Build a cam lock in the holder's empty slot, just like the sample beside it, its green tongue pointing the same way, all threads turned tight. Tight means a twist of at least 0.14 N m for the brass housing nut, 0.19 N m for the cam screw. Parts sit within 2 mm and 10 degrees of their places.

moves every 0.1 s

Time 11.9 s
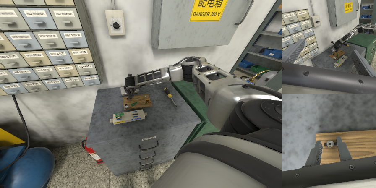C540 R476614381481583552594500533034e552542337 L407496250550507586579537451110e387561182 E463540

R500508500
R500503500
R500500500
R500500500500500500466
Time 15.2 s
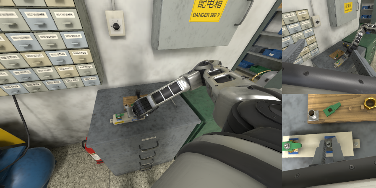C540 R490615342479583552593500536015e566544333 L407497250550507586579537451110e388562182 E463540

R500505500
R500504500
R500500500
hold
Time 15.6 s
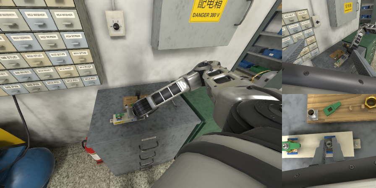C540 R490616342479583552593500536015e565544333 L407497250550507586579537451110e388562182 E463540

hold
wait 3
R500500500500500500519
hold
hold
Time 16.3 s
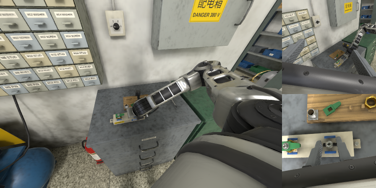C540 R490616342479583552593500536034e565544333 L407497250550507586579537451110e388562182 E463540

hold
R501499500
R501491499
R499481501500500500506
R489478511500498500500
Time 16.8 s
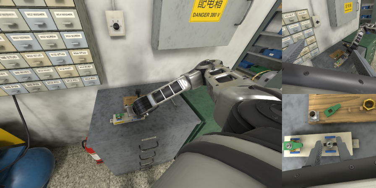C540 R490612342479583552593500537039e567543333 L407497250550507586579537451110e388562182 E463540

R479480523498497499500
R472488531498496499500
R470498533498496499500e477494507
R476505525
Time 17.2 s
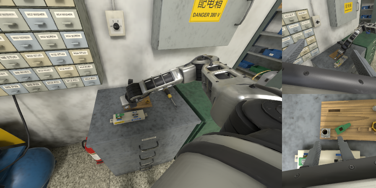C540 R479607354478584549591500541040e560539336 L407497250550507586579537451110e387562182 E463540

R485507516499499500503
R494506507
R499502502
hold
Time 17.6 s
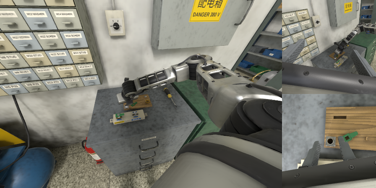C540 R475609359477585548591500542043e556540336 L407497250550507586579537451110e387562182 E463540

hold
hold
hold
R499508503500496500492
R497516505500493500489
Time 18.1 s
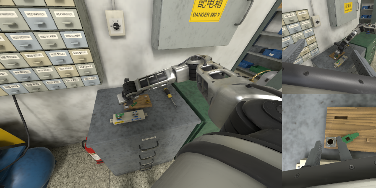C540 R475611360476585547589500546032e556540336 L407497250550507586579537451110e387562182 E463540

R498519505500494500500
R498517503500496500500
R499515501
R499512500
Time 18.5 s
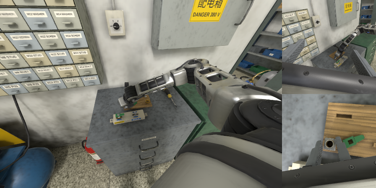C540 R474618361474585546586500550032e555543336 L407497250550507586579537451110e387562182 E463540

R500507500
hold
hold
R500500500500500500468
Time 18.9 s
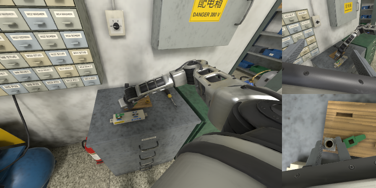C540 R474619361473585546587500550030e555544336 L407497250550507586579537451110e387562182 E463540

hold
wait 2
R500499500
R500492500
R501483500
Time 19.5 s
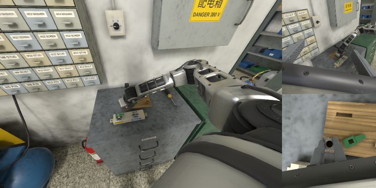C540 R474618361474585546586500550021e555544336 L407497250550507586579537451110e387562182 E463540

R505476495500499500500e510485500
R511474487500498500500
R519479478
R526488470500498500500
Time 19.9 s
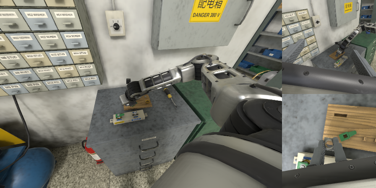C540 R479608355472585545586500552021e562539335 L407497250550507586579537451110e388562182 E463540

R526495469
R523500472500499500500
R517503480500499499500
R510505489
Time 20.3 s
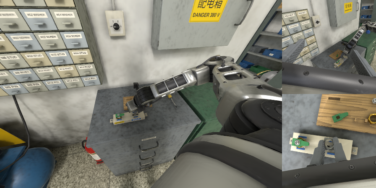C540 R489607343471585545584500554021e572539332 L407497250550507586579537451110e388562182 E463540

R504504495
hold
hold
R500501500
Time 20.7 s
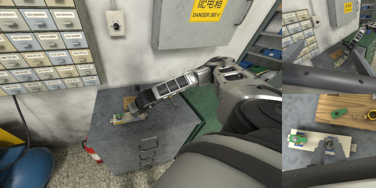C540 R490608342472585545584500554021e573540331 L407497250550507586579537451110e388562182 E463540

R500503500
R501505500
R501506500
R500506500
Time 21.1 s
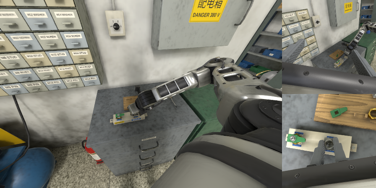C540 R490611342472585545584500554021e573541331 L407497250550507586579537451110e388562182 E463540

R500506500e499500501
R500505500e498500501
R499505500e498501501
R500506500e499500501
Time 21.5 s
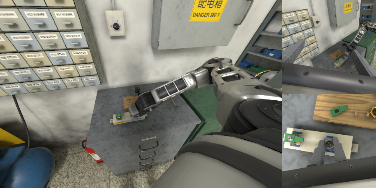C540 R490613342472585545584500554021e572541332 L407497250550507586579537451110e388562182 E463540

R500506500
R500505500
R500505500
R500505500
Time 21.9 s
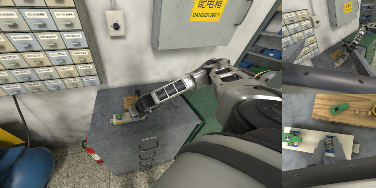C540 R490615342472585545584500554021e571542332 L407497250550507586579537451110e388562182 E463540

R500506500
R500506500
R500500500
hold
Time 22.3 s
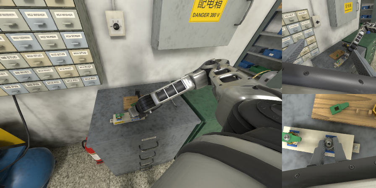C540 R490616342472585545584499554021e571542332 L407497250550507586579537451110e388562182 E463540

hold
hold
hold
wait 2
R500498500
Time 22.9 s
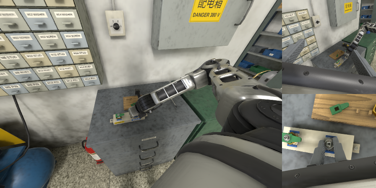C540 R490616342472585545584500554021e571542332 L407497250550507586579537451110e388562182 E463540

R500497500
hold
R500500499
R500501499
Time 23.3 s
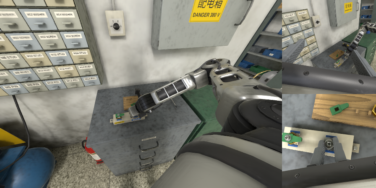C540 R490615342472585545584500554021e571542332 L407497250550507586579537451110e388562182 E463540

R500503499
R500505500
R500506500
hold
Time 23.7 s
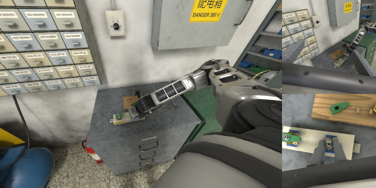C540 R490616342472585545584500554021e571542332 L407497250550507586579537451110e387562182 E463540

R500500500
hold
hold
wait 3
R500500500500500500517
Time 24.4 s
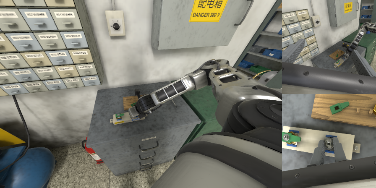C540 R490616342472585545584500554020e571542332 L407497250550507586579537451110e388562182 E463540

hold
hold
hold
R500496500
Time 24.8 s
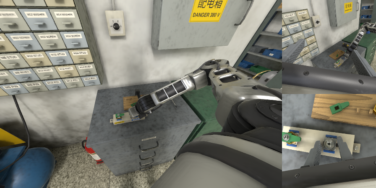C540 R490616342472585545584500554037e571542332 L407497250550507586579537451110e388562182 E463540

R500488500
R501480501500495498500
R503478504498484494500
R506481509497474489503
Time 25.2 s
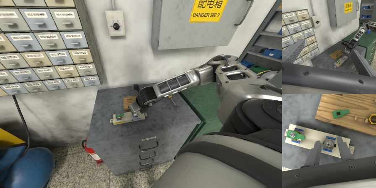C540 R491608343471587539574495567037e574538331 L407497250550507586579537451110e388562182 E463540

R511487517496469487500
R516493523496467487500
R518497526496467487500
R519498527496466486500
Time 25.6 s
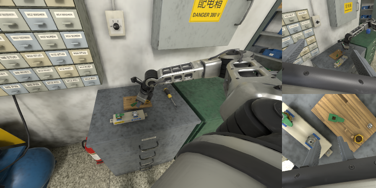C540 R498605353475595520533489594040e579533328 L407497250550507586579537451110e387562182 E463540

R519500528496465486500
R520502529496465486503e486494507 Le500500500
R521505529496465486500
R520506528497466486500
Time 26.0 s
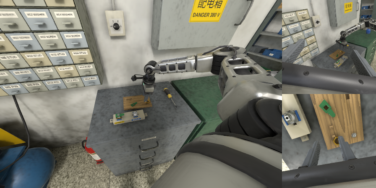C540 R507606366490599504479494598043e574531331 L407497250550507586579537451110e388562182 E463540

R516509522497472488500
R511511516498479491500
R507514509499489495500
R503514504
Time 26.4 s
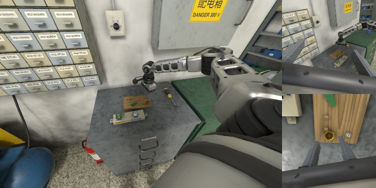C540 R511611372500600499455501589043e567533334 L407497250550507586579537451110e388562182 E463540

R502509502
R500503501
hold
hold
R500507499500499500500
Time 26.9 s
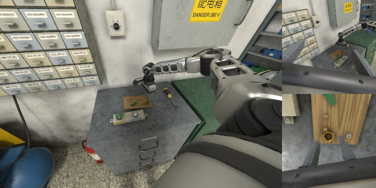C540 R511613373500600500455500589043e567534334 L407497250550507586579537451110e388562182 E463540

R501513499
R501515499
R500514500501499501500
R500513500
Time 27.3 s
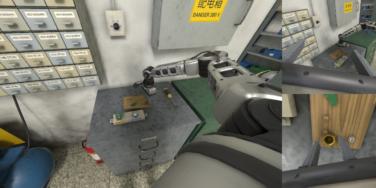C540 R511619372500600500454500589043e566536334 L407497250550507586579537451110e388562182 E463540

R501510500500500500500
R500506500
R500502500500500500460
R500500500500500500460
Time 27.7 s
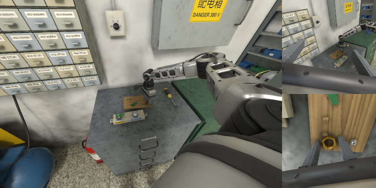C540 R512622372500600500454500589040e565537334 L407497250550507586579537451110e388562182 E463540

R500499500500500500460
hold
R500498500
R500490500
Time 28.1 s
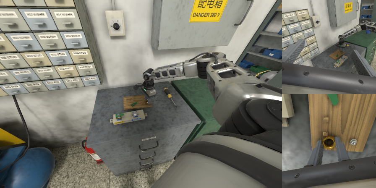C540 R512621372500600500454500589029e565537334 L407497250550507586579537451110e388562182 E463540

R500481500
R500475500500495500500
R498472498500488500500e506487499
R491477486500475500500e502489499
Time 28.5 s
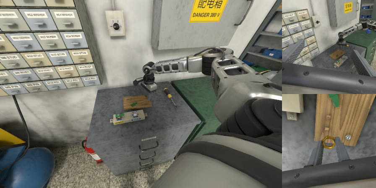C540 R511610371500600500442499582029e568533334 L407497250550507586579537451110e388562182 E463540

R482483473500463500500e502492499
R476490464500457500500e497496501
R473494460500456499500e491496503
R472500459500456500500e485499505
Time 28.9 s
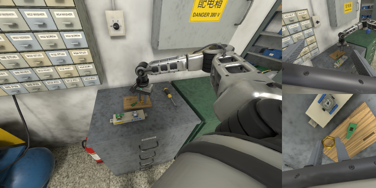C540 R500606355500600501405500530029e567530334 L407497250550507586579537451110e387562182 E463540

R473504460499457500500e484500505
R478507468499463500500e483500505
R484507477500472500500e486503504
R491510485500484500500e490504502
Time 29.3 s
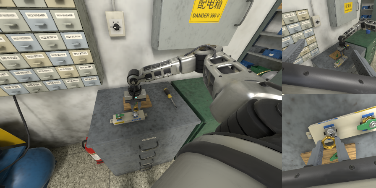C540 R491610342500600501402500480029e560531336 L407498250550507586579537451110e388563182 E463540

R495512492
R497507497
hold
hold
R500501500
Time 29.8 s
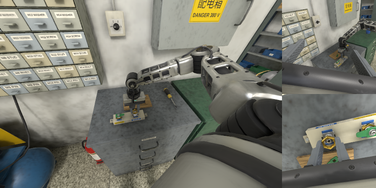C540 R490612341500600500402500478029e558532336 L407497250550507586579537451110e388562182 E463540

R501503501498501500500
R501504501497502500500
R500504501497502500500
R500504501
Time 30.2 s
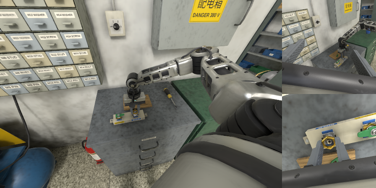C540 R491614341500600497402499480029e558533336 L407497250550507586579537451110e388562182 E463540

R500503500
R500504500
R500505500
R500506500
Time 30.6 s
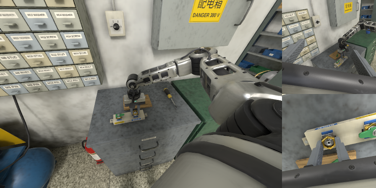C540 R491615341500600497402499480029e557534337 L407497250550507586579537451110e388562182 E463540

R500506500
R500505500
R500500500
hold
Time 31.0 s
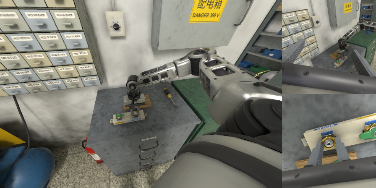C540 R491616342500600497402499480029e557534337 L407497250550507586579537451110e388563182 E463540

hold
hold
hold
hold
R500500500500500499514
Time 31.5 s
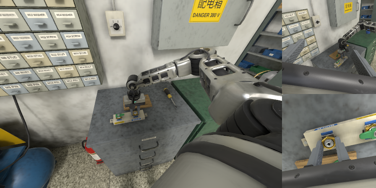C540 R491616341500600497402499480029e557534337 L407497250550507586579537451110e388562182 E463540

hold
hold
hold
R500500500501500501500
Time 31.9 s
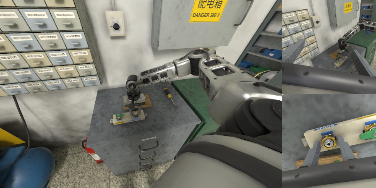C540 R491616341501600497402500480043e557534337 L407497250550507586579537451110e388562182 E463540

R500499499502500501500
R500499498503500501500
hold
hold
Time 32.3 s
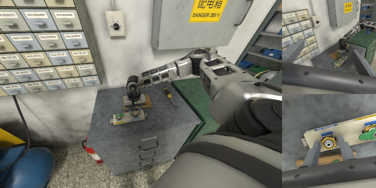C540 R491616341499600500402499480043e557534336 L407497250550507586579537451110e388562182 E463540

hold
R500500500500500500460
R500500500500500500460
R500500500500500500465
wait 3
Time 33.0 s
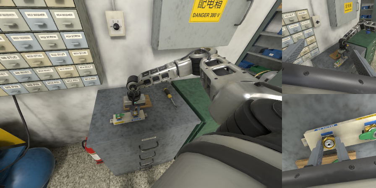C540 R491616341499600500402499480029e558534336 L407497250550507586579537451110e388562182 E463540

R500500500500524499500
R501501500500547499500
R501501500500554500500
R501501500500555500500e500500500
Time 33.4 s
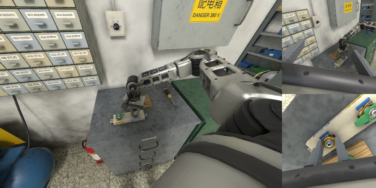C540 R491616341500600500406500535029e558535336 L407497250550507586579537451110e388562182 E463540

R500501500500555500500
R500501500500555500500
R500501500500555500500
R500501499499555500500
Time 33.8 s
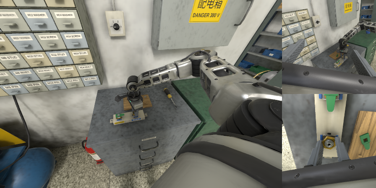C540 R491616341500600501463499593029e558536336 L407498250550507586579537451110e388563182 E463540

R501501499499556500500e500500500
R501501499500556500500
R500501499500555500500
R500501499499555500500
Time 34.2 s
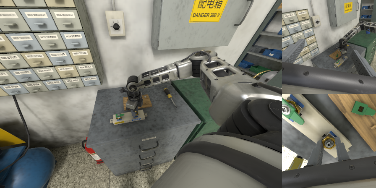C540 R491616341500600501545499590029e558536336 L407497250550507586579537451110e388563182 E463540

R500501499499555500500
R500501499499555500500e500500500
R500501498499555500500
R500501498499555500500
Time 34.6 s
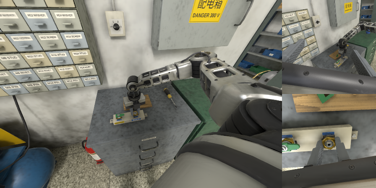C540 R491616341500600500596500527029e558537336 L407498250550507586579537451110e388563182 E463540

R500501499500555500500
R500501499500555500500
R500501499499555500500e500501500
R500501499499552501512
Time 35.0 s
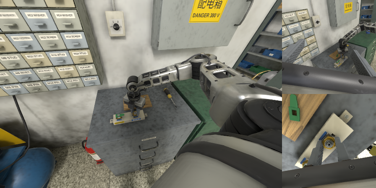C540 R491616341500600500585500447029e559538336 L407498250550507586579537451110e388563182 E463540

R499501499500532500500
R499500500500511500500
hold
R500500500500496500500
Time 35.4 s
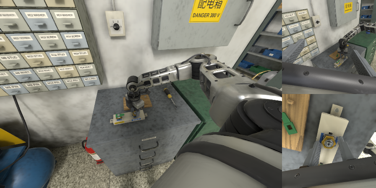C540 R491617341500600500566500425041e559539336 L407498250550507586579537451110e388563182 E463540

R500500500500477500500
R500500500500456500500
R500500500500447500500e501497500
R500500500500445500500
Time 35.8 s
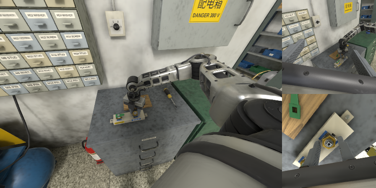C540 R491617341500600500595500470041e559539336 L407498250550507586579537451110e388563182 E463540

R500500500500445500500
R500500500500445501500e499495501
R500499500500445501500
R500499500500445500500
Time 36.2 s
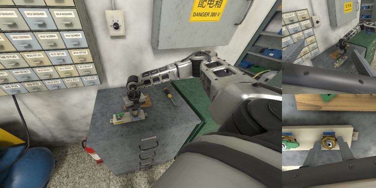C540 R491616341500600500586500551041e558536336 L407497250550507586579537451110e387562182 E463540

R500500500500444500500
R500501500500444500500
R500500500500445500500e500497500
R500500500500445500500
